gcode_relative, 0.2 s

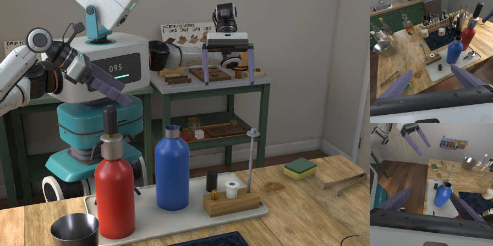R 341 -105 318, 35 71 -61, 89 -45 -1, 128. L 427 231 309, 54 -48 -69, -67 -74 0, 128. Base. Camera 1322 -760 700, -69 62 -37, 67 74 0

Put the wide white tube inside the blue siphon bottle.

T1 G91 G1 X4.8 Y-14.3 Z-1.8 A-3.1 B0.9 C-6.0 S128.0
